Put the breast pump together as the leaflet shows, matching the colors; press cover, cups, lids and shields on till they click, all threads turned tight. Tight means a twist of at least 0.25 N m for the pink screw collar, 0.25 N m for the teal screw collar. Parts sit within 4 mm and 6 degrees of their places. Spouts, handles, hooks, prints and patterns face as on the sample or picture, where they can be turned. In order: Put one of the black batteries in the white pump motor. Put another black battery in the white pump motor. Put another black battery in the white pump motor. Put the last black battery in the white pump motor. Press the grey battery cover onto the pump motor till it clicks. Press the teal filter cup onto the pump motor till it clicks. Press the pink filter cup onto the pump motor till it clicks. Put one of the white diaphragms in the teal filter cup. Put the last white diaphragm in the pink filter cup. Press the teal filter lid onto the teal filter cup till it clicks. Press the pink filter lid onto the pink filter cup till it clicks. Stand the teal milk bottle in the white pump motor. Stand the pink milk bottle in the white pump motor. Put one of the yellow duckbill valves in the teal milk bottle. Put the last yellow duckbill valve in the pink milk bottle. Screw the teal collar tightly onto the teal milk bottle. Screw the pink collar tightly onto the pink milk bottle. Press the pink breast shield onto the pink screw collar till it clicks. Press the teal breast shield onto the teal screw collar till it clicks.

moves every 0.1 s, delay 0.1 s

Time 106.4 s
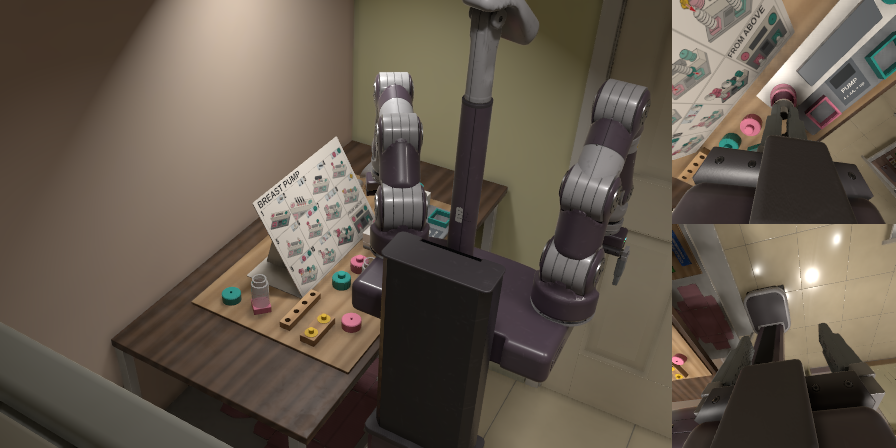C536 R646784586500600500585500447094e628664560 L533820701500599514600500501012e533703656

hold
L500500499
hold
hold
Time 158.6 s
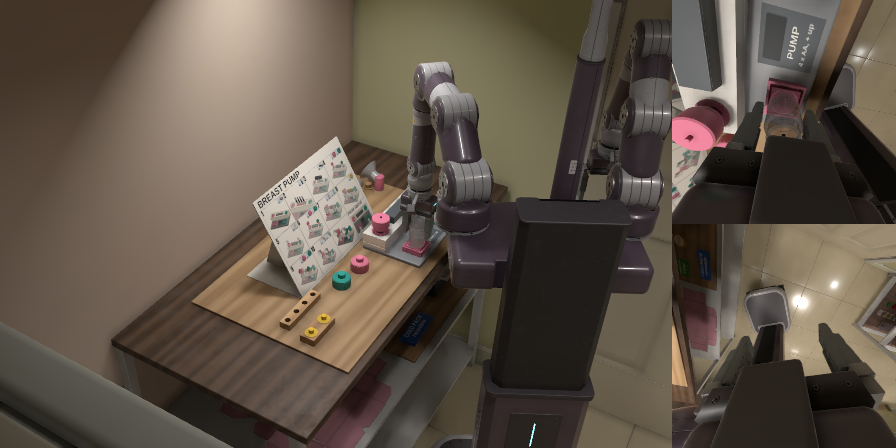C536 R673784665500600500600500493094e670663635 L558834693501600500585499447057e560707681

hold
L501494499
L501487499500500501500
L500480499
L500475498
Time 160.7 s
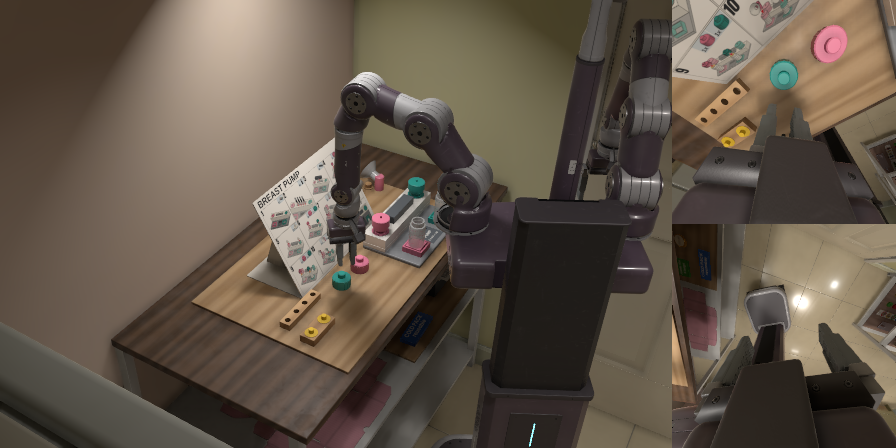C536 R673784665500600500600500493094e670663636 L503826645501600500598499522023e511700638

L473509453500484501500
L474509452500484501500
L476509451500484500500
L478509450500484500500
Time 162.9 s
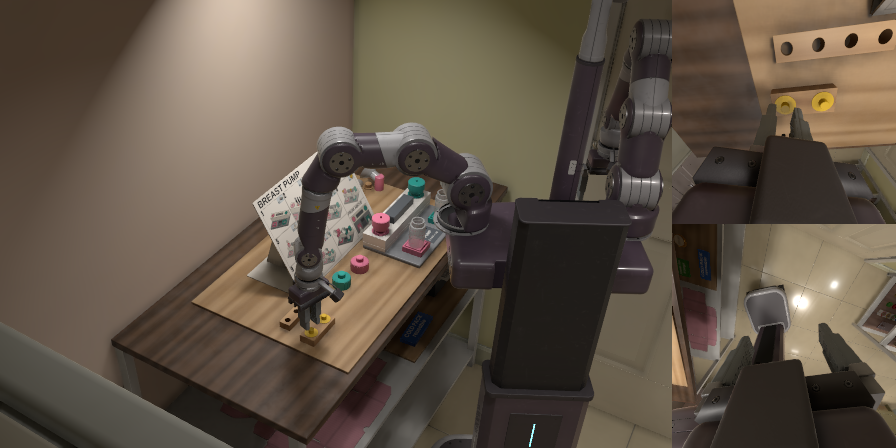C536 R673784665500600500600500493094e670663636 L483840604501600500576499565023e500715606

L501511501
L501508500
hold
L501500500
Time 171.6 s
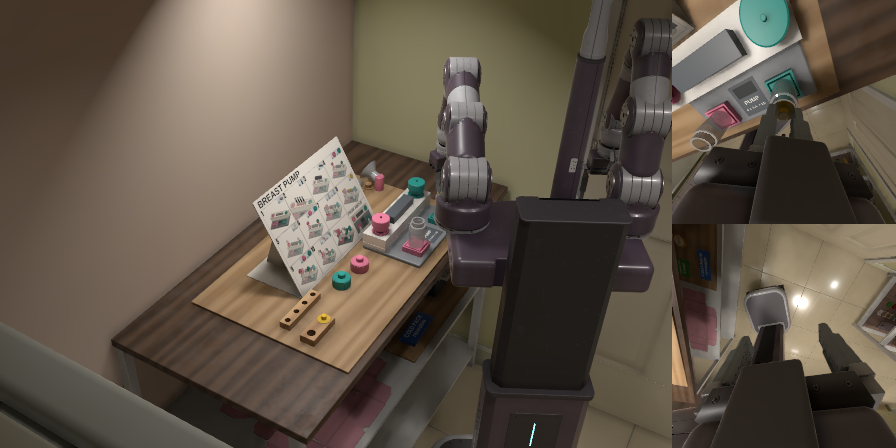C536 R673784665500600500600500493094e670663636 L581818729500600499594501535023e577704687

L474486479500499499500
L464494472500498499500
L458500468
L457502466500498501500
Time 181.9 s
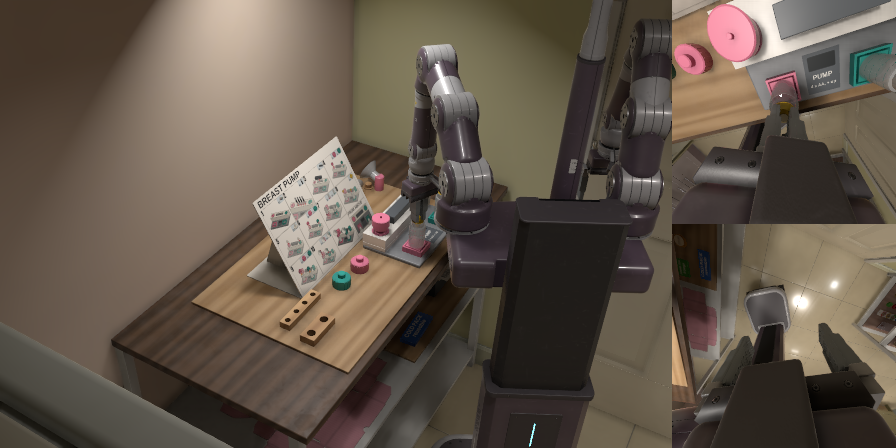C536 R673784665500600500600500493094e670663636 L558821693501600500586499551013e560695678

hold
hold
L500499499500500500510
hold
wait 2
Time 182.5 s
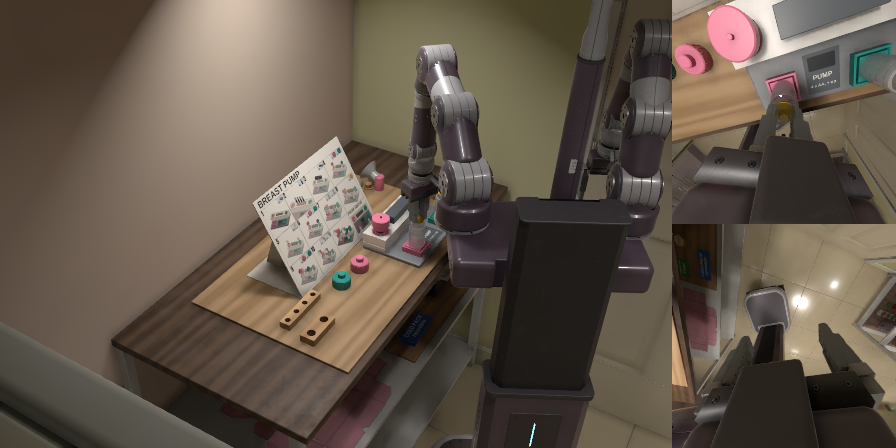C536 R673784665500600500600500493094e670663635 L558821693501600500586499551023e560695678

L501497499
L501491498
L497485496500499500500
L488482491500496500500
L478485485500492501500
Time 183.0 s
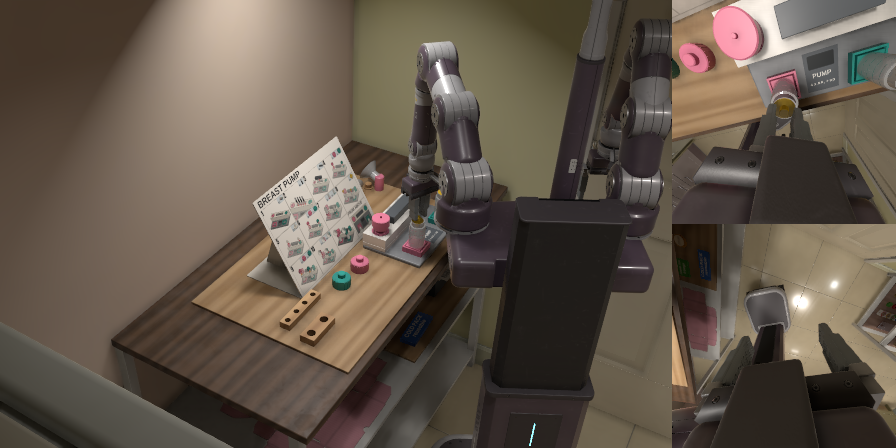C536 R673784665500600500600500493094e670663635 L557816692501600500586499552023e559690675

L467493478500488501500
L460502473500486500500
L458508472500485500500
L459513472500485500540
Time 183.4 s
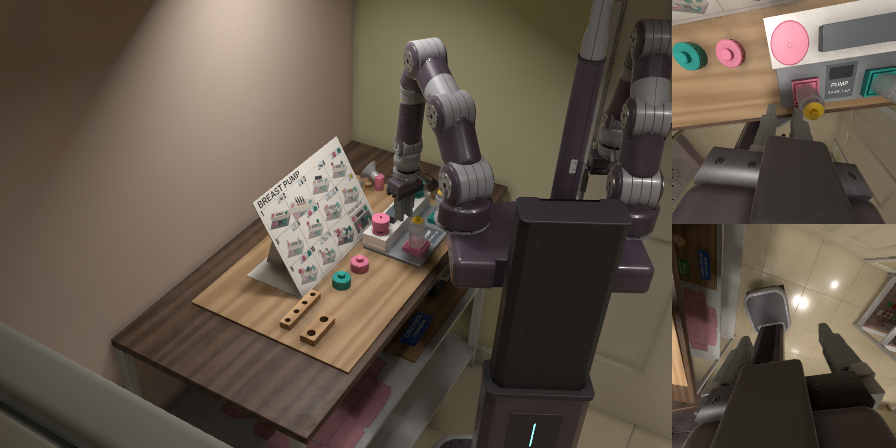C536 R673784665500600500600500493094e670663636 L542815683501600500575499567023e546689669

L460516473500485500540
L460518472500485500538
L461520471500486501500
L462520471500486501500
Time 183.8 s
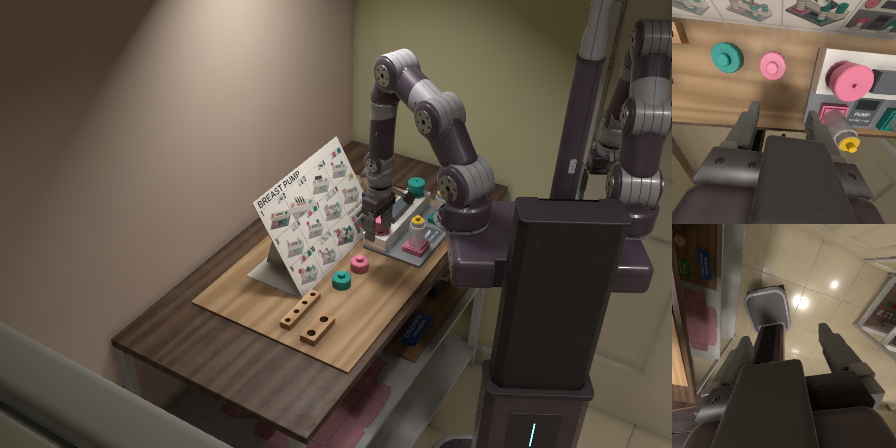C536 R673784665500600500600500493094e670663636 L524822672501600500558499582066e529696662

L462520472501486501500
L465519474501487501500
L470518476500488501500
L478516481500491501500
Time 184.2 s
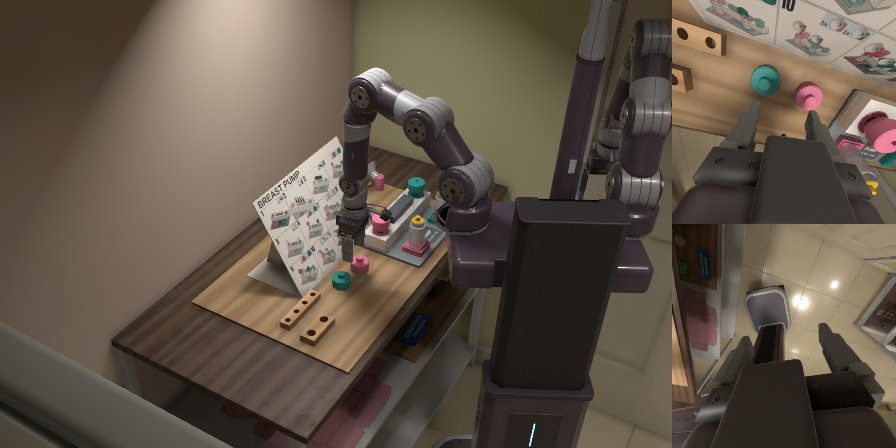C536 R673784665500600500600500493094e670663636 L506831661501600500539499592066e516704653

L487513489500495501500
L495509494500497501500
L499504497
hold
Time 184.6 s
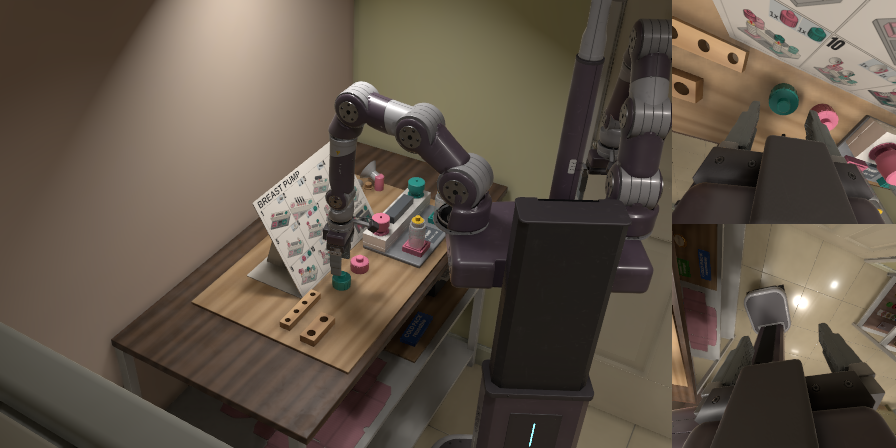C536 R673784665500600500600500493094e670663636 L502835658500600500533500594066e512708651

hold
hold
L502506500
L504512500
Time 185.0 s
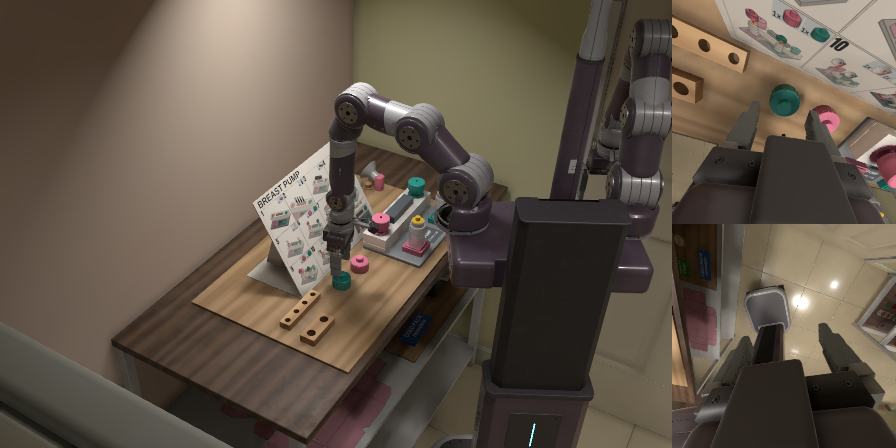C536 R673784665500600500600500493094e670663636 L503836658500600500533500594066e512710652

L504516500
L502517500
Re500500501 L501517500e502518499
Re500500501 L501516499e503518498
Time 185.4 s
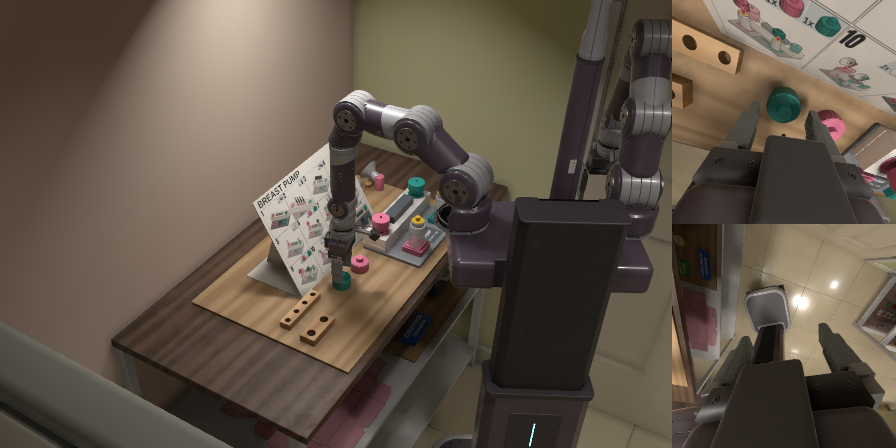C536 R673784665500600500600500493094e670663636 L503843658500600500533500594066e511717653

L501514499
L501511499
hold
hold
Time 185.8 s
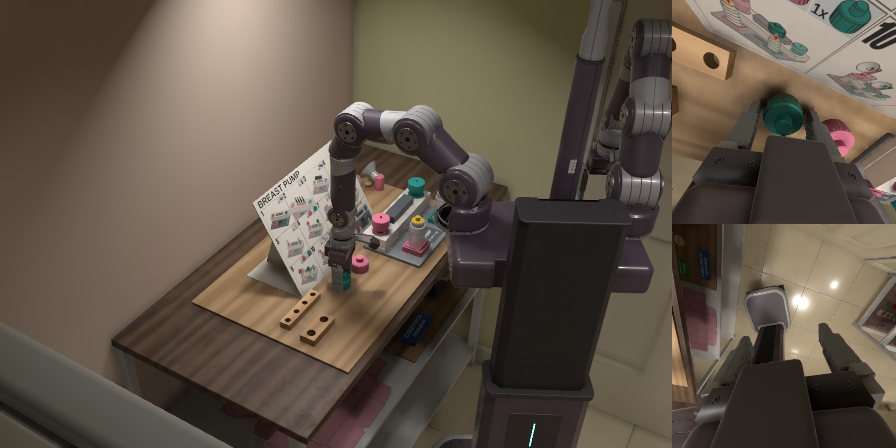C536 R673784665500600500600500493094e670663636 L504849658500600500533500594066e512722652

L500499500
L501499500500501500460
L501499499500501500460
L501499499500500500460
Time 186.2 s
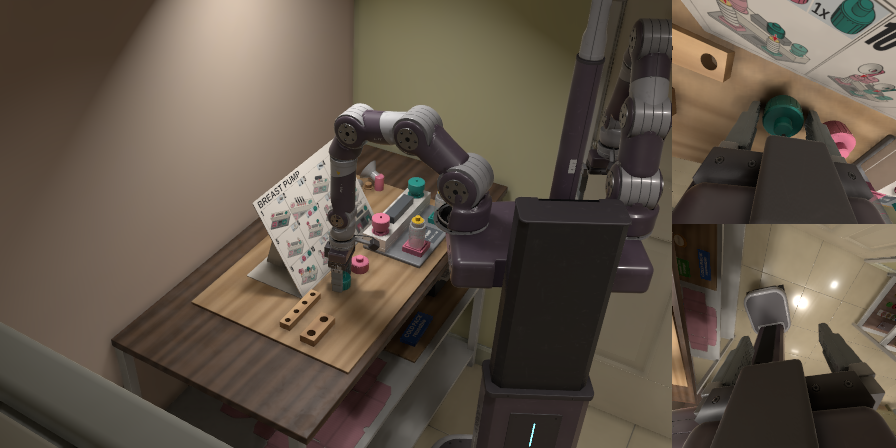C536 R673784665500600500600500493094e670663636 L503849658500600500534500594051e512722652

L501499499500499500490
L501499499500500500490
L501499499500500500490
hold
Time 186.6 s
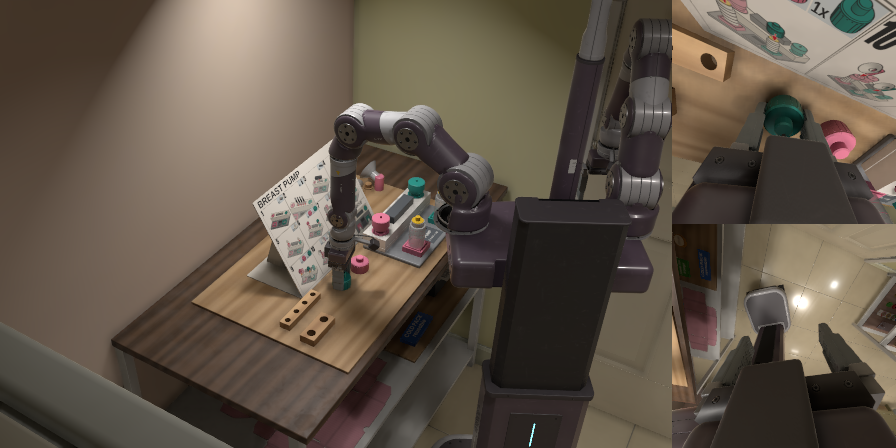C536 R673784665500600500600500493094e670663636 L503849658500600500534500594050e512722652

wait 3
L501492499
L501483500
L503473501500499500500
L507466504500497500500
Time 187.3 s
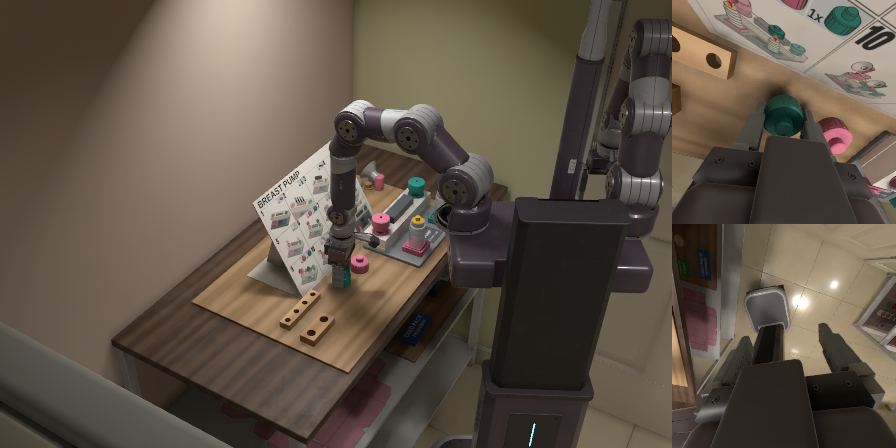C536 R673784665500600500600500493094e670663636 L503844658500600500533500594050e513716652

L518466514500493500500
L528470524500489499500
L533473529500486499500
L533475531500485499500
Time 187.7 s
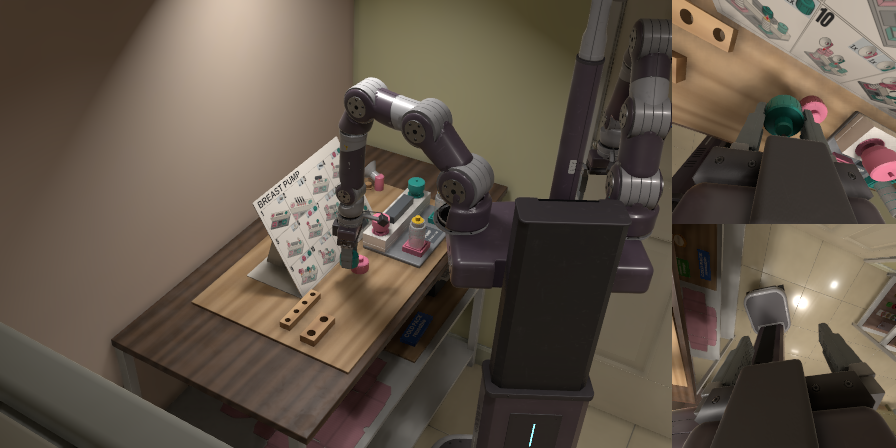C536 R673784665500600500600500493094e670663636 L512831665500600501521499598050e522703659

L533476531500485499500e534479520
L534476531500485499500e537481516
L535478532500484499500e537483514
L536480532500484499500
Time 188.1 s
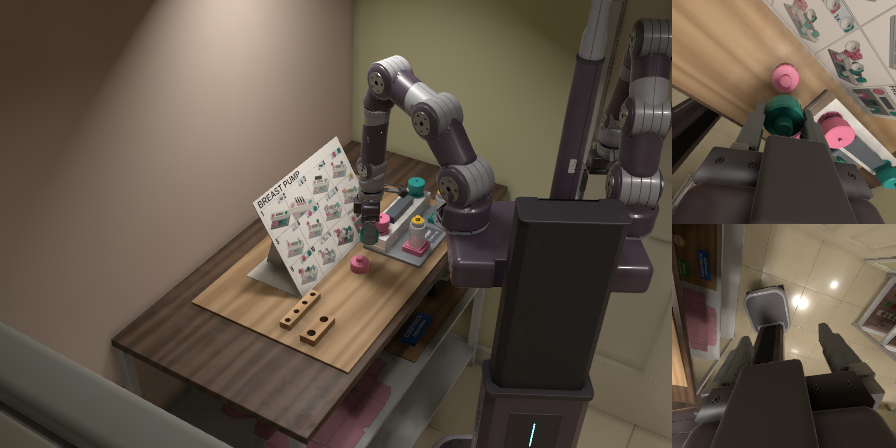C536 R673784665500600500600500493094e670663636 L526821679500600500498500600050e538694667

L537482533500484499500
L537484533500484499500
L537487533500484499500
L538490533501483499500
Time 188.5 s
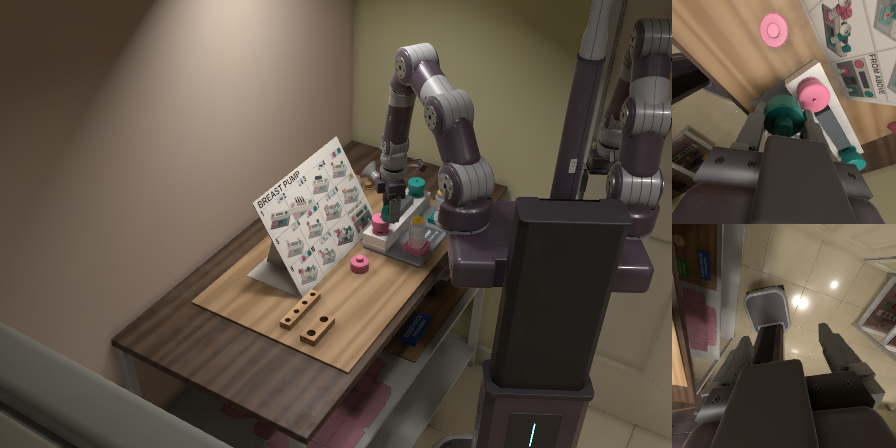C536 R673784665500600500600500493094e670663636 L544813695500600499471501596050e552690672

L539493534501483499500
L539496534500483499500
L539498534500483500500
L538499534501483500500
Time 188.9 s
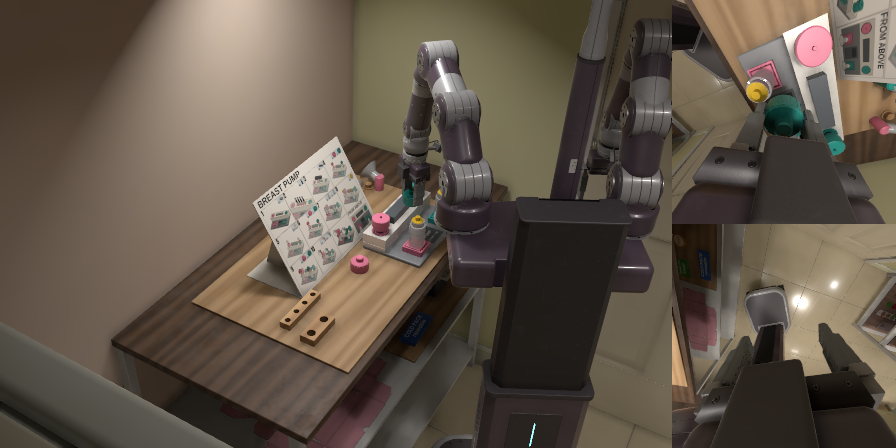C536 R673784665500600500600500493094e670663636 L559811708500600499450501587050e565692677

L538499534501483499500
L537499533501484499500
L533500530501486499500
L527502524501488499500
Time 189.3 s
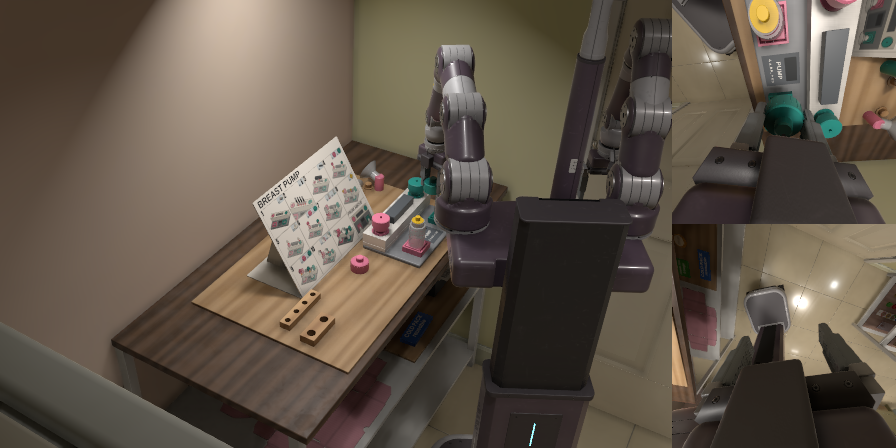C536 R673784665500600500600500493094e670663636 L575811723500600499431500572050e575698682

L518505515501492499500
L510506508501495499500
L505504503
hold
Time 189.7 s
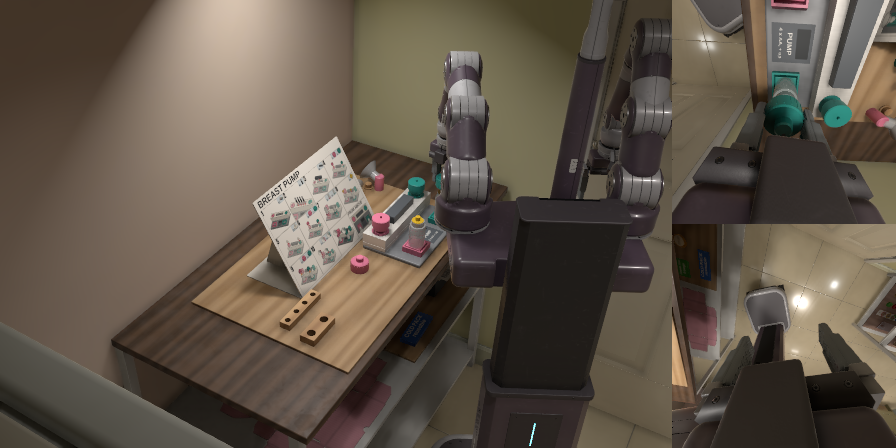C536 R673784665500600500600500493094e670663636 L582814729501600500423500564050e578702684

hold
hold
L499500500499500500500
L498502500
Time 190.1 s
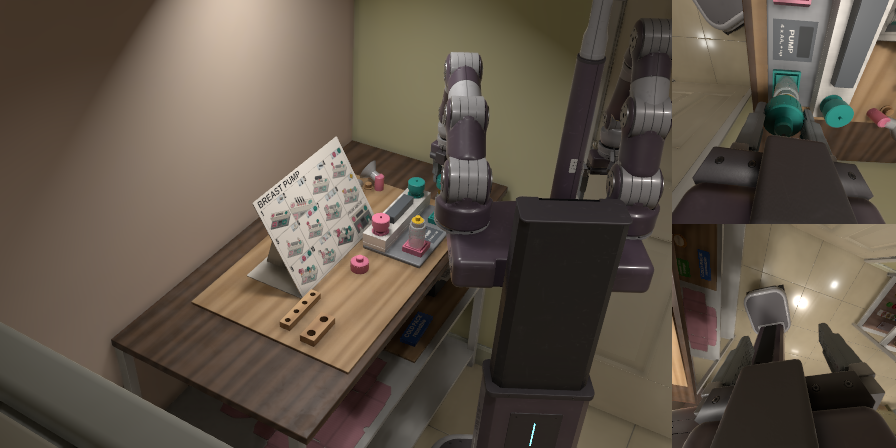C536 R673784665500600500600500493094e670663636 L582814729501600500423501564050e578703684

L498504500499500501500
L498505500
L499504500
L500504499
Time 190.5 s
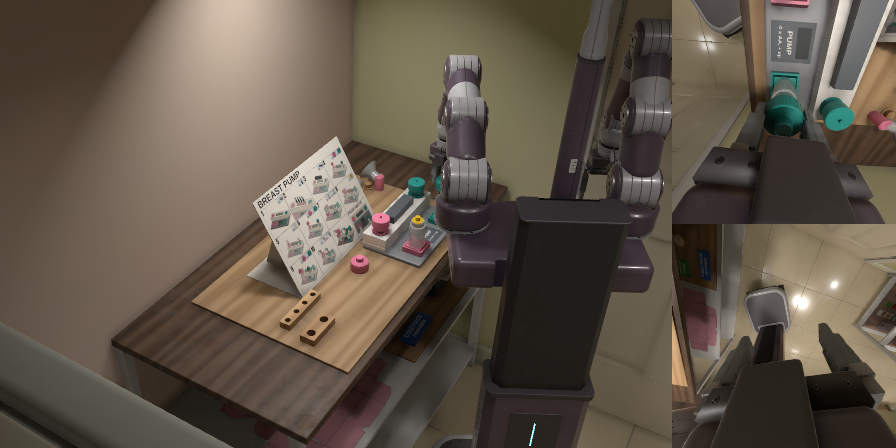C536 R673784665500600500600500493094e670663636 L581816729500600498423501564050e578705686

L500504499
L500504499
L500505499
L500505499
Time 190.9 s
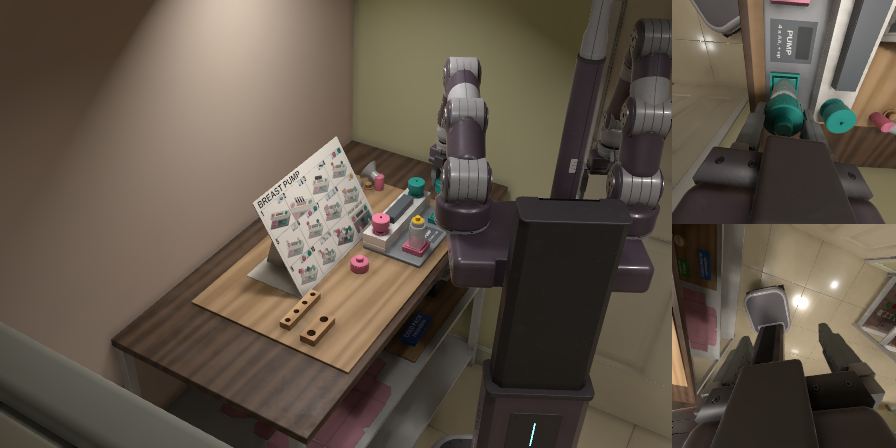C536 R673784665500600500600500493094e670663636 L581819729500600498423501564050e578707686

L499504499
L499504499
L500504499
L500504499
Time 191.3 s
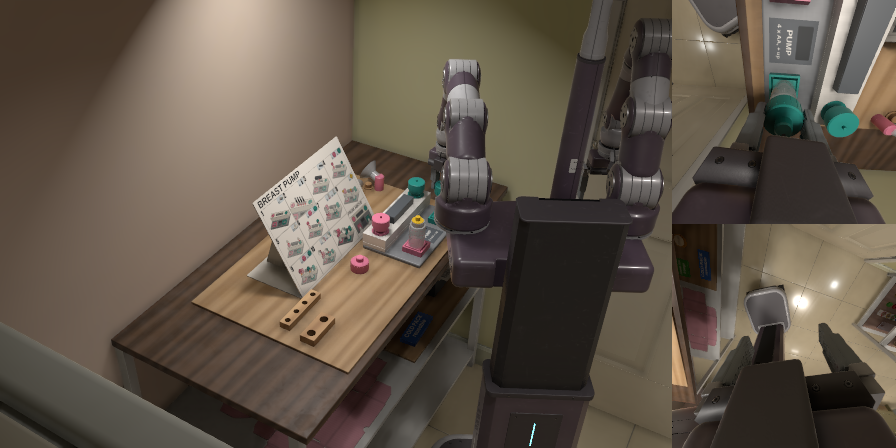C536 R673784665500600500600500493094e670663636 L581821729500600499423501564050e578708687

L500503498
L500501499
hold
hold
L500501499500511500500
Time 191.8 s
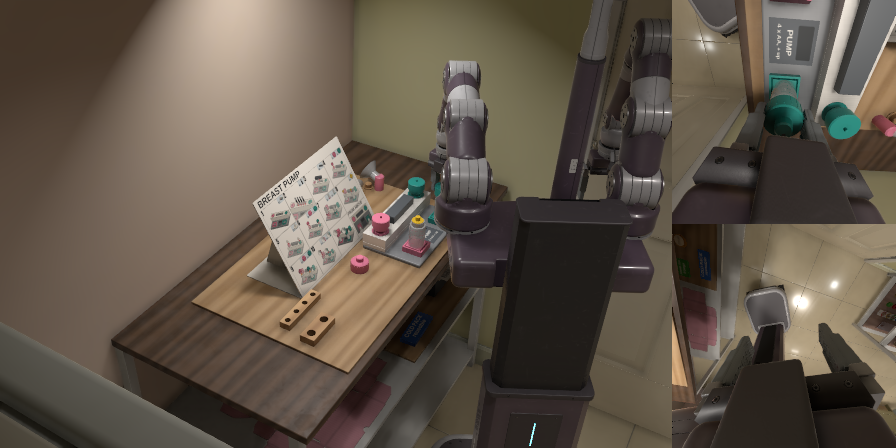C536 R673784665500600500600500493094e670663636 L581822729500600499423501564050e578709687

L500501499500524500500
L500501499500536500500
L500501499500545500500
L500501499499550499500
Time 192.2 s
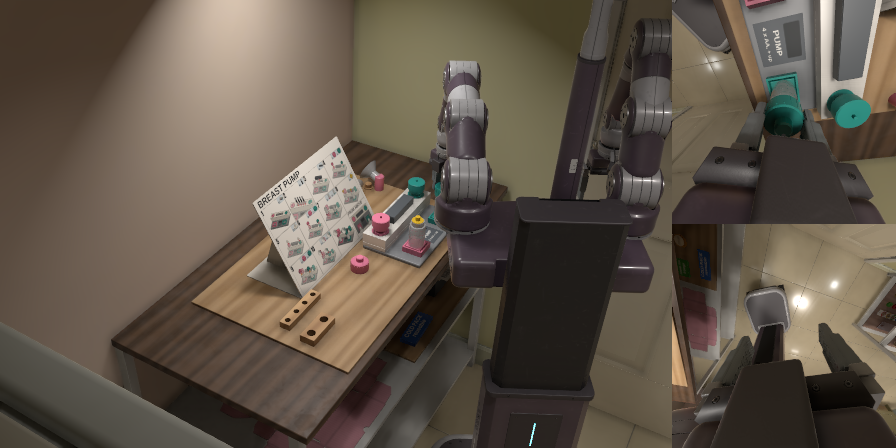C536 R673784665500600500600500493094e670663636 L581822729499600499455500589050e578709687

L500501499499551499500
L499501499500551499500
L500501498500551499500
L500501499500550500500
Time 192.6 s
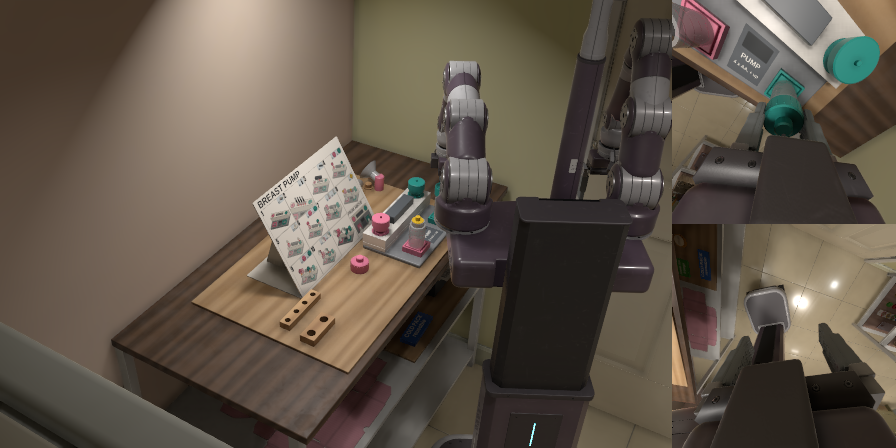C536 R673784665500600500600500493094e670663636 L581822729500600499530501595050e578709687

L500501499499550500500
L500501499499551500500
L499501498500551500500
L499501498500551499500
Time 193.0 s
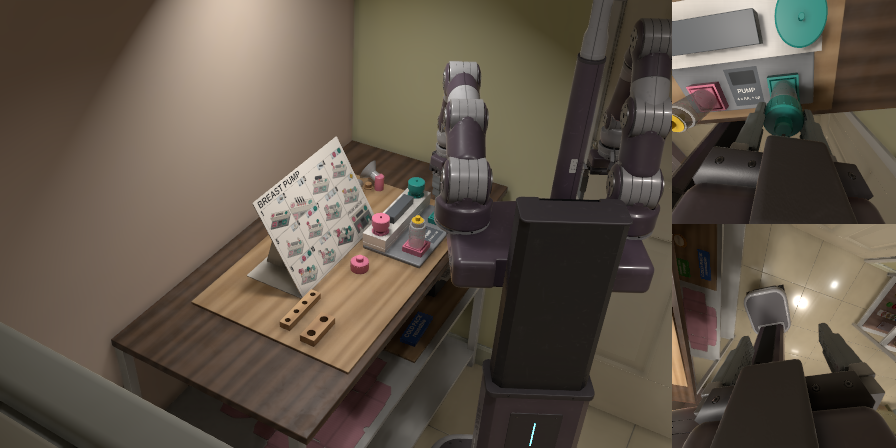C536 R673784665500600500600500493094e670663636 L581822729499600499592501540050e578709687

L499501499499550500500
L500501499499550500500
L500501499500551500500
L499501498500551500500
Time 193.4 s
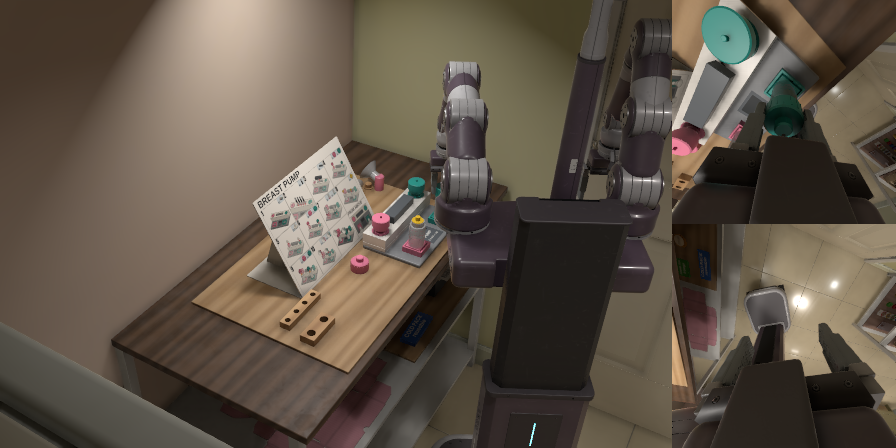C536 R673784665500600500600500493094e670663636 L581822729500600499597500475050e578709687

L499501499500551500500
L499501499500550500500
L500501499500550500500
L500501499500551500500
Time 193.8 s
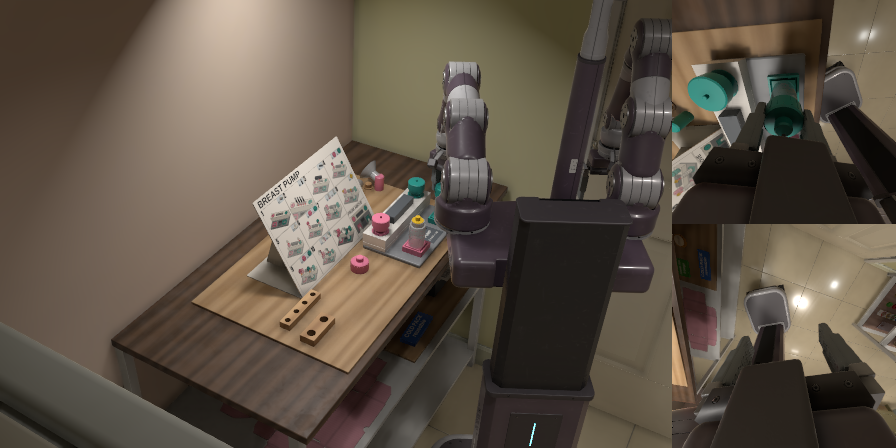C536 R673784665500600500600500493094e670663636 L581822729500600499545499410050e578710687

L499501499500551500500
L499501499500551500500
L500501499500551500500
L500501499500551500500
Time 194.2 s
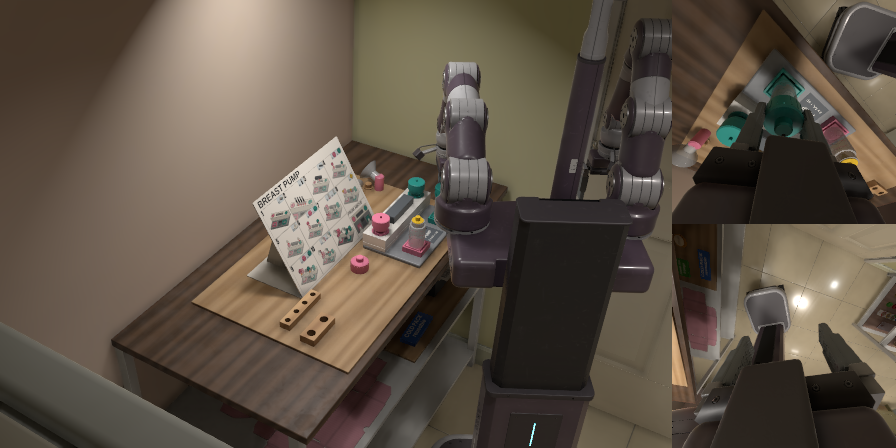C536 R673784665500600500600500493094e670663636 L581822729500600498479498402050e578710687

L500501499500550500500
L500500499500550500500
L499500499500549499500
L499499499500541499500
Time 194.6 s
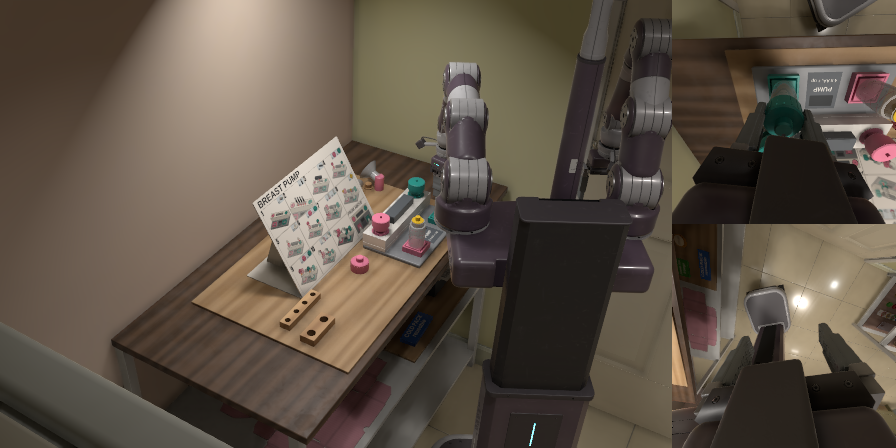C536 R673784665500600500600500493094e670663636 L581822729499600498418499443050e578710687

L500499499500530500510
L500498499500516500500
L500498499500505500500
hold
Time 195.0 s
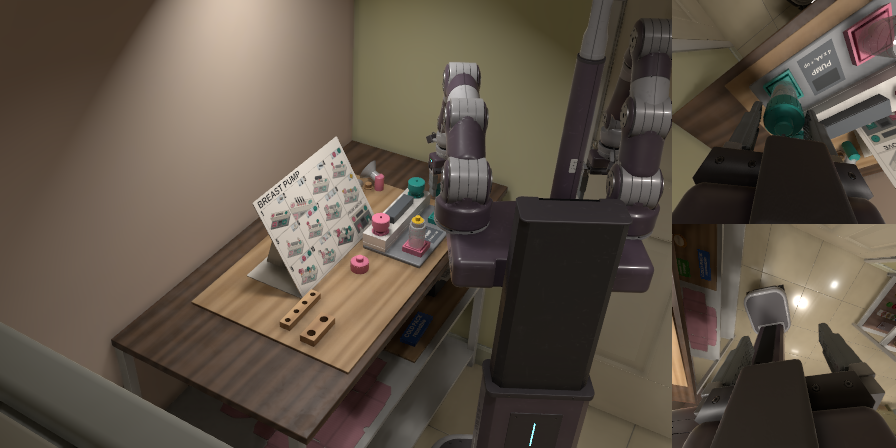C536 R673784665500600500600500493094e670663636 L581822729500600498403499478060e578710687

L500499499500498500500
L500499499500489500500
L500499499500477500500
L500500499501463501500
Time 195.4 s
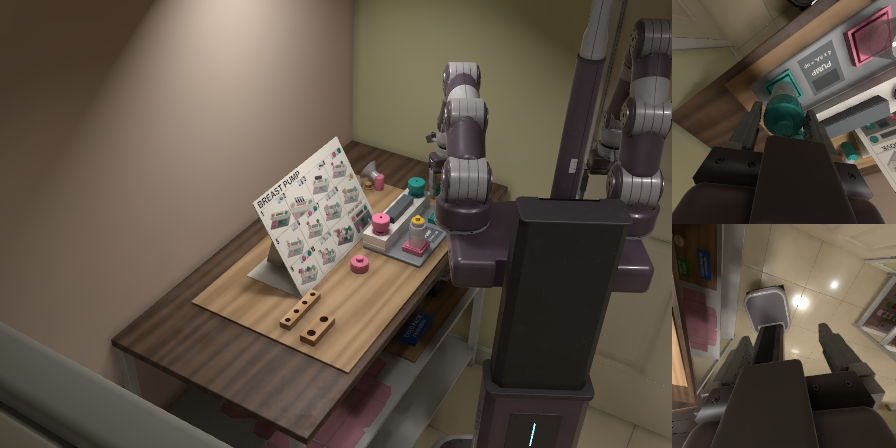C536 R673784665500600500600500493094e670663636 L581822729500600498406499466060e578710687

L500499499501453501500
L500499498500449500500
L499499498500448500500
L499500499500447501500
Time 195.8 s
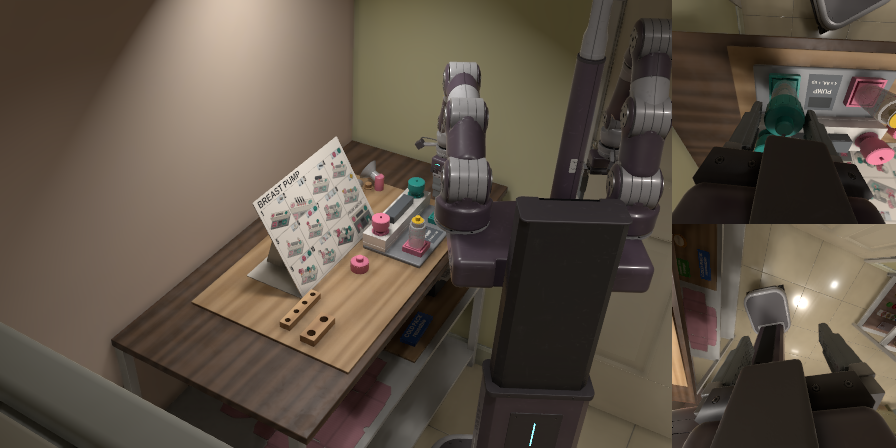C536 R673784665500600500600500493094e670663636 L581822729500600499451499413060e578710687

L500500499500448501500
L500499499500448500500
L500499499500448500500
Re500500500 L500499499500447501500e501499503
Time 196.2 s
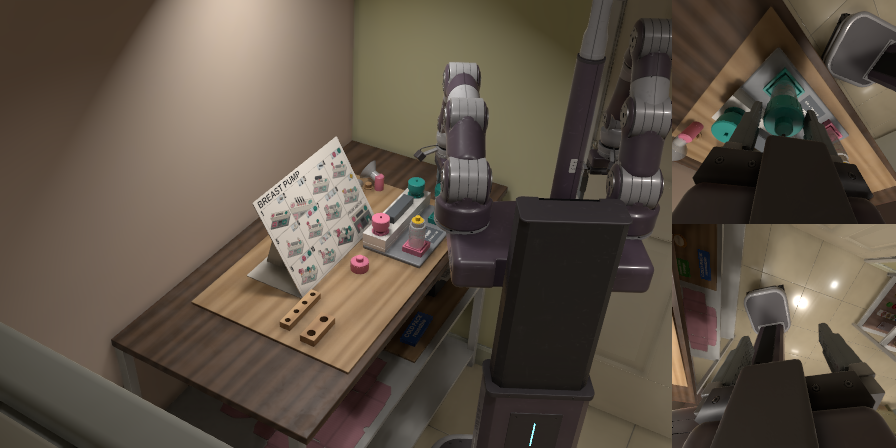C536 R673784665500600500600500493094e670663636 L581822729500600498537499407060e578710687

L500499499500448501500
L500499499500448500500
L500499499501448500500
L500499499501448501500
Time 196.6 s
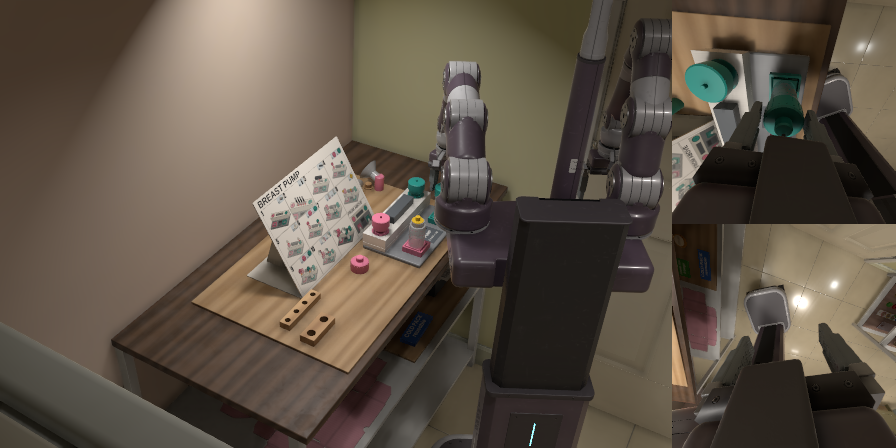C536 R673784665500600500600500493094e670663636 L581822729500600498588500453060e578709687

L500499499500448501500
L500499499500448500500
L500499499500448500500
L500499499500447500500
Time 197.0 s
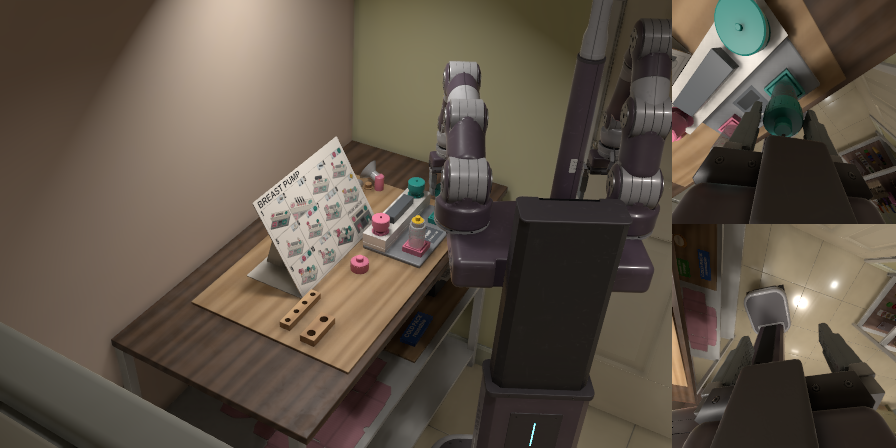C536 R673784665500600500600500493094e670663636 L581822729499600498595501530060e578709687

L500500499500448500500
L500499499500448501500
L500499499500448501500
L500499499501448501500
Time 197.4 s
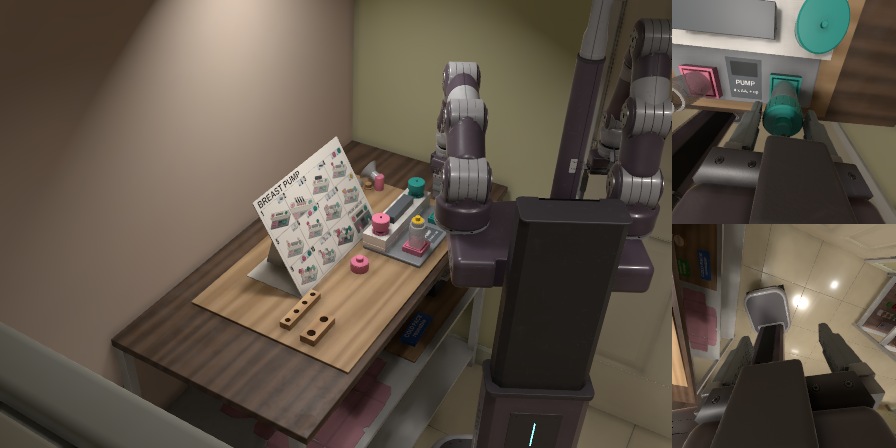C536 R673784665500600500600500493094e670663636 L581822729499600498545502590060e578710687

L499499499501449501500
L500499499501459500500
L500499499500471500500
L500499499500484500500
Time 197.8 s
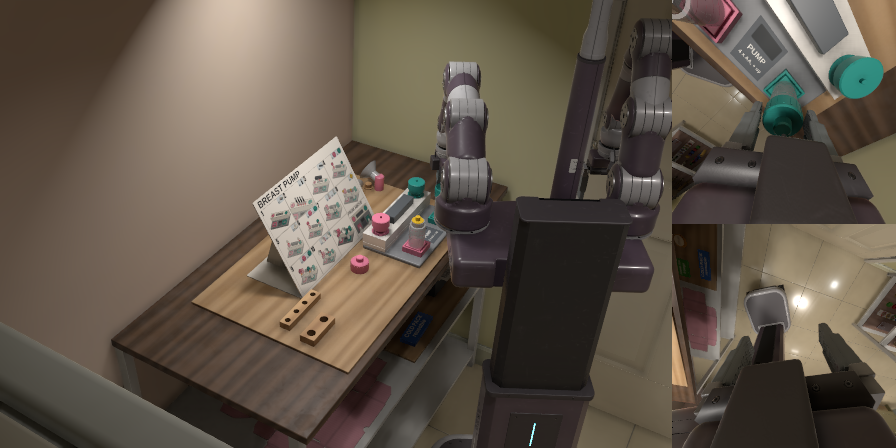C536 R673784665500600500600500493094e670663636 L581822729499600498479501598060e578710687

hold
hold
L500499499500500500460
L500499499500500500460
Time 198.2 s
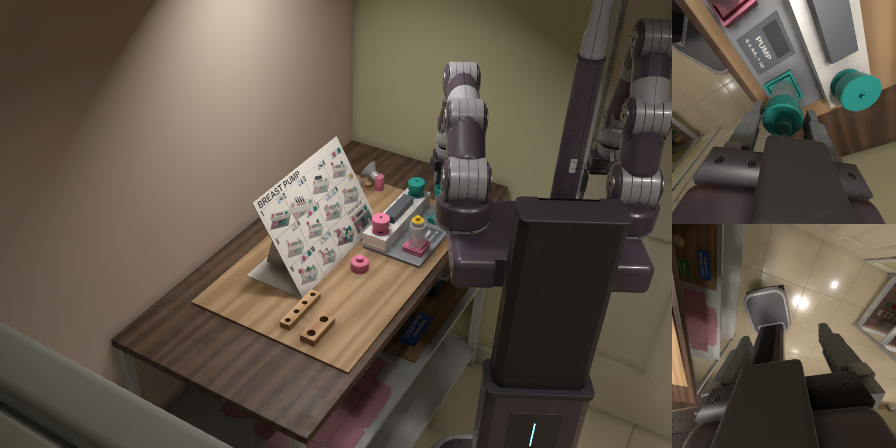C536 R673784665500600500600500493094e670663636 L581822729500600498469501595050e578710687

L500499499500500500460
L500499499500500500490
L500499499500500500490
L500499499500501500490
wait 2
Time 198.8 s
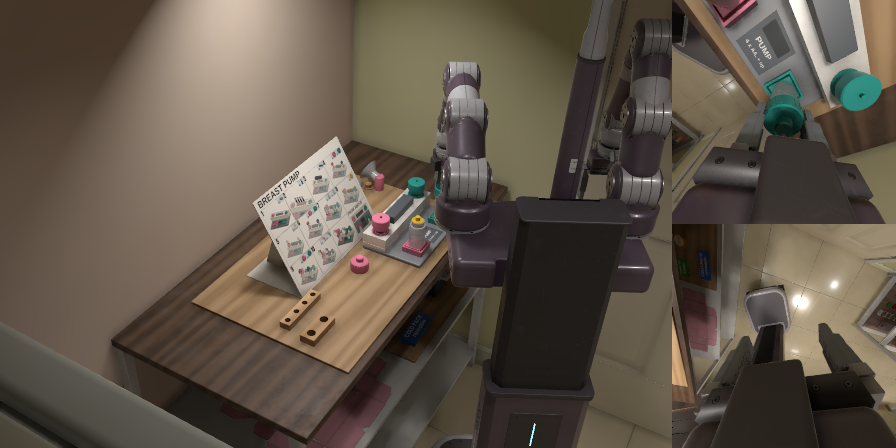C536 R673784665500600500600500493094e670663636 L581822729499600498470502595050e578710687

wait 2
L499499498500511500500
L499500498500524500500
L500500499500536500500
L500501499500545500500
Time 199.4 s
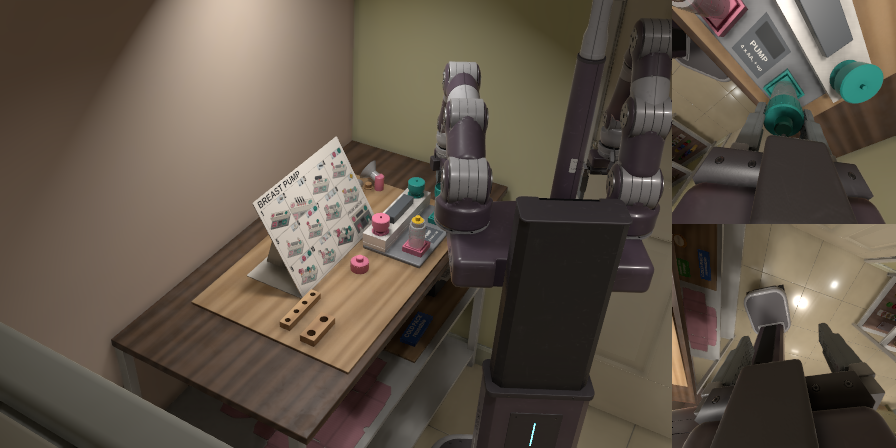C536 R673784665500600500600500493094e670663636 L581822729500600499494501600050e578710687

L499501499500550500500
L499501499499551499500
L499501499499551500500
L500501499500551500500
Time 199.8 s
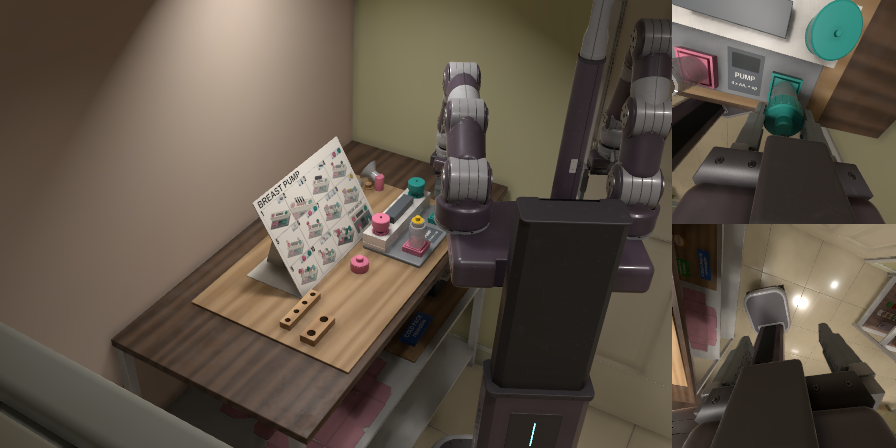C536 R673784665500600500600500493094e670663636 L581822729500600499572501570050e578710687

L500501498500550500500
L499501499499550500500
L499501499499551500500
L499501499499551500500
